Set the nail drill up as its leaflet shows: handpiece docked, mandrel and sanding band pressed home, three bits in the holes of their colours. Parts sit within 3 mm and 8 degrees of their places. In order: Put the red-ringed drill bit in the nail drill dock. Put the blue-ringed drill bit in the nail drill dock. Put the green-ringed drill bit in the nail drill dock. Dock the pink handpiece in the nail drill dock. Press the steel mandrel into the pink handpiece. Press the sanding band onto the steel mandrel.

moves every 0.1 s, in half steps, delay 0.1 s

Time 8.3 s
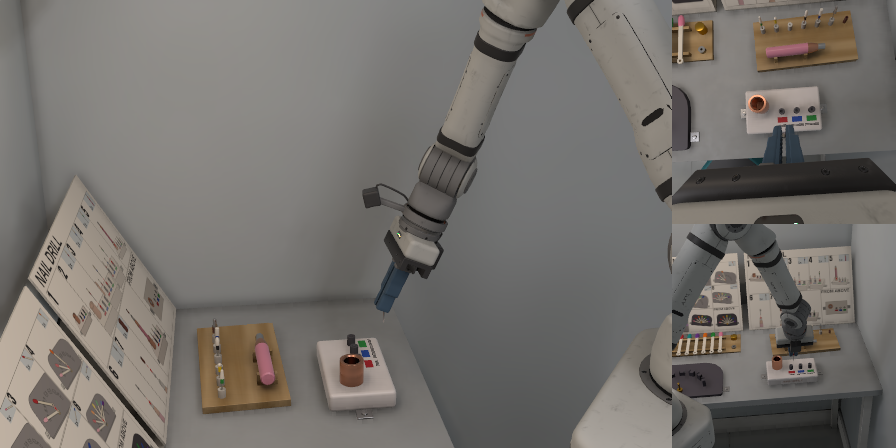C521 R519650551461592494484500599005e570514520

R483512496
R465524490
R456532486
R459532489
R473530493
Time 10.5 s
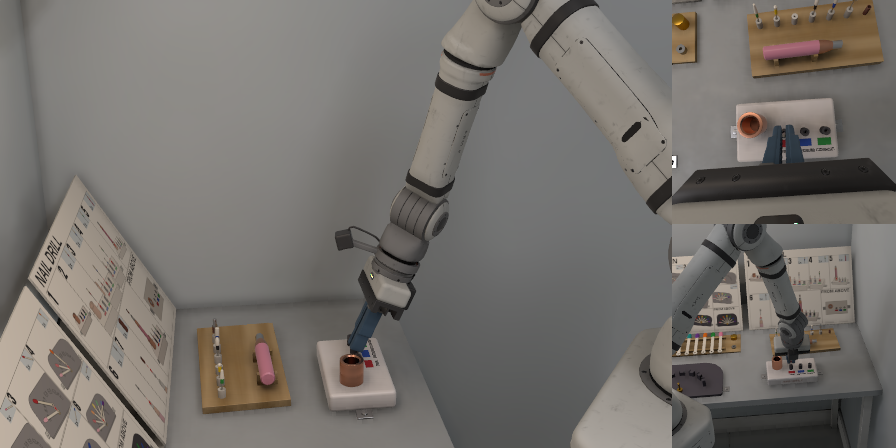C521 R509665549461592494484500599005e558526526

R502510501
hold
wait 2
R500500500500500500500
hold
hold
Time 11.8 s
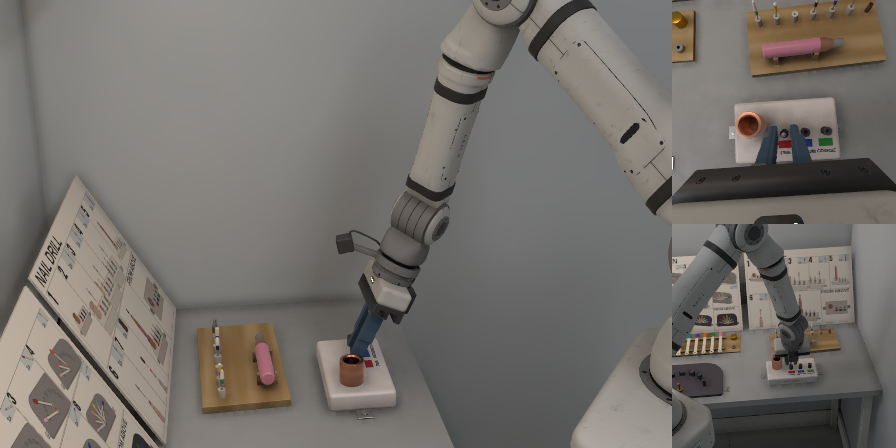C521 R509667549461592493484500599017e557527526

R500468500501500498500
R492446504
R469432513500504500500
R441434522500508500500
R418448531500510500500
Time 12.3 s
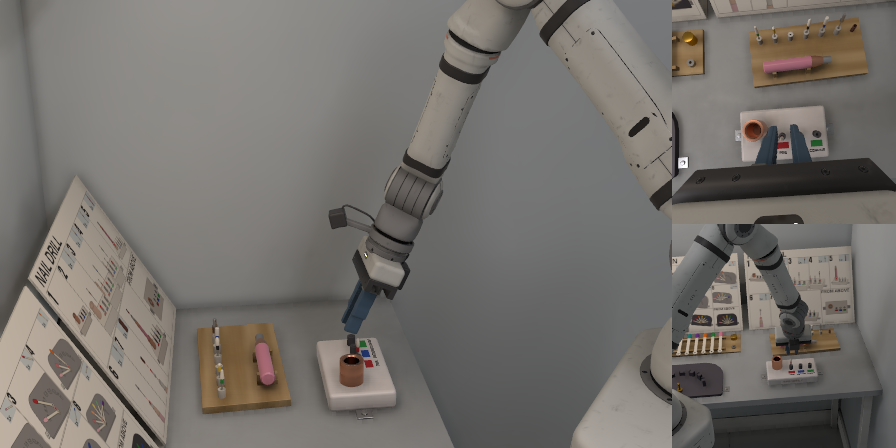C521 R505655551461592494485500599017e560521522

R406464534499512502500
R398480539499514502500
R395494539499516502500
R394506536501518503500
R398518534501518503500
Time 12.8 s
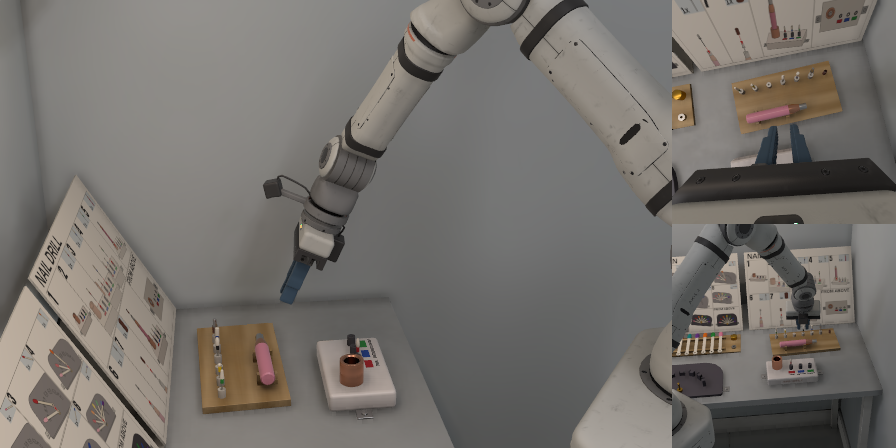C521 R480649560460592499497500600017e552525519

R403530530499514504500
R416538527499512504500
R436540519501510503500
R459532513
R481516506
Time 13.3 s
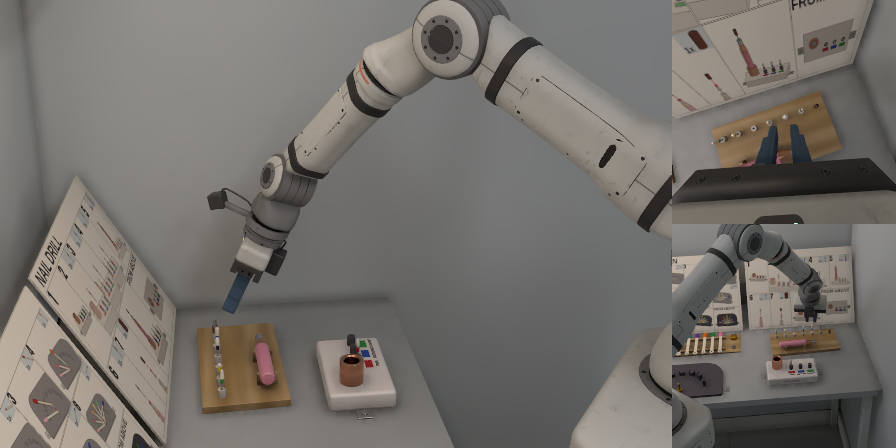C521 R459658566459591503508500600017e540542522

R496504502
hold
hold
R484518501
R474536502
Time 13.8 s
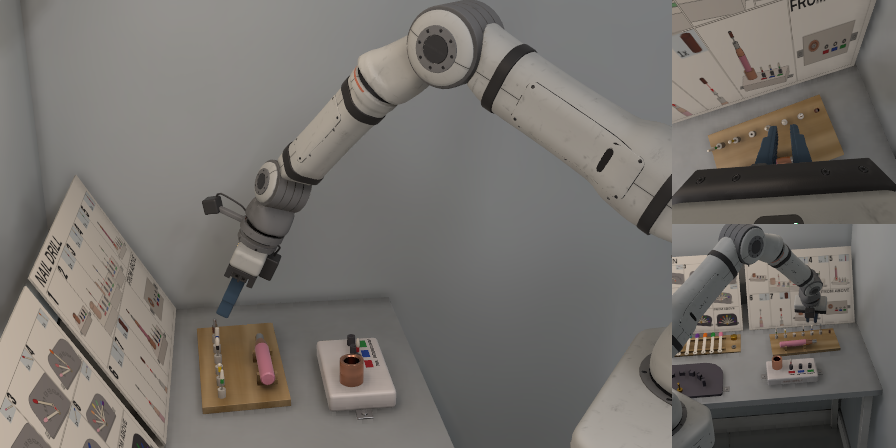C521 R457659567458591503508500600017e538545523

R476546500
R487542501
R497536501
R500532500
R500520500
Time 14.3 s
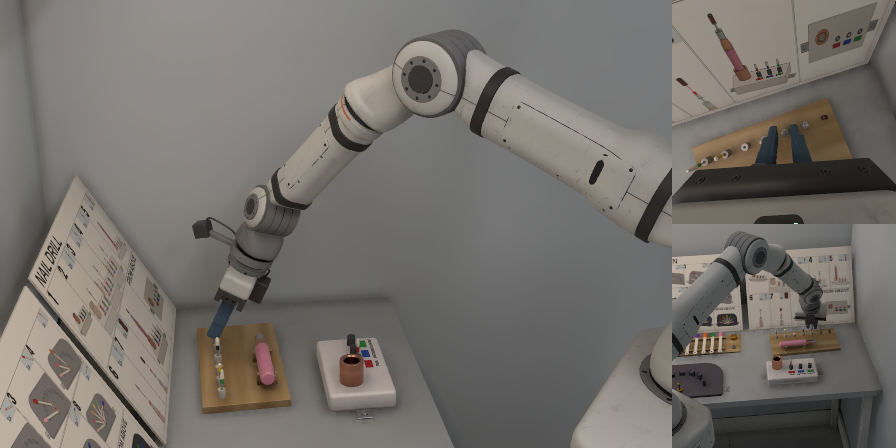C521 R453670567459591503508500600017e534554524

hold
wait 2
R500498500500500500483
hold
hold
R500500500
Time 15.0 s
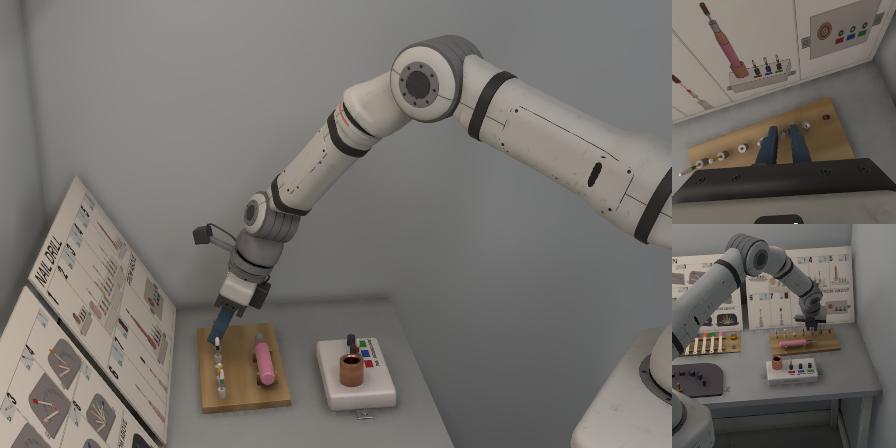C521 R453671567459591503508500600012e534556524

hold
hold
R500498500
R500492500
R500482500
R501470498
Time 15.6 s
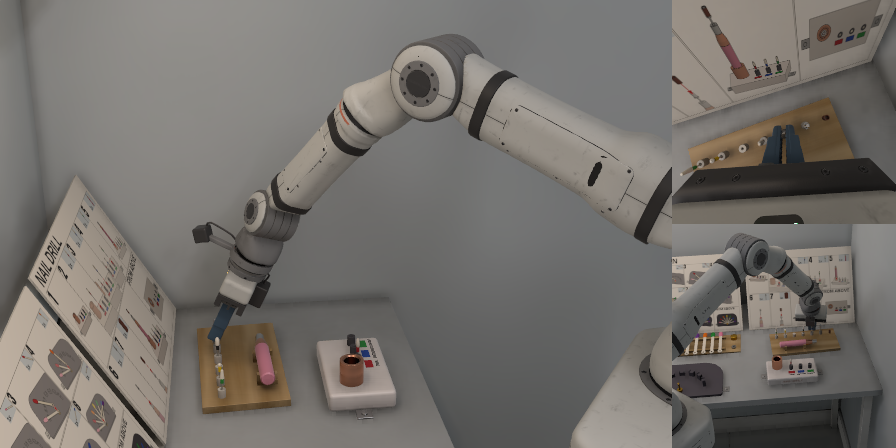C521 R453670567459591503508500600005e534555524

R501462498
R500456500
R500458500
R500470500
hold
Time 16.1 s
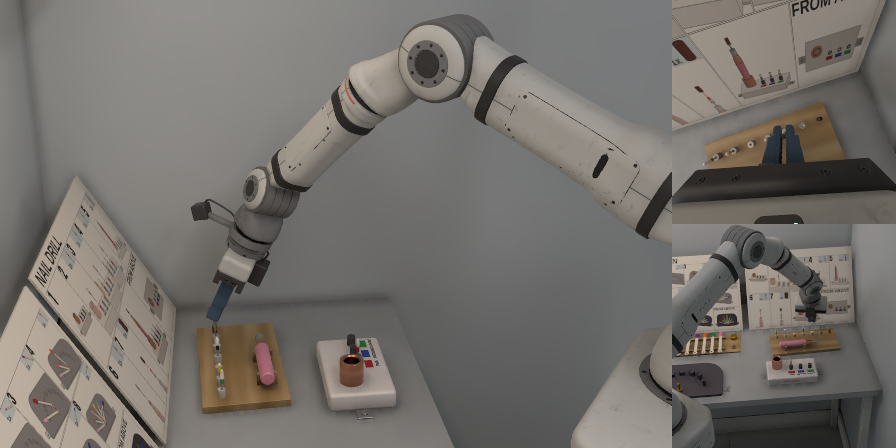C521 R453660567458591503508500600005e536549523

hold
hold
R519482496500498500500
R543464494500496500500
R572452491501492498500
R588456488499488497500
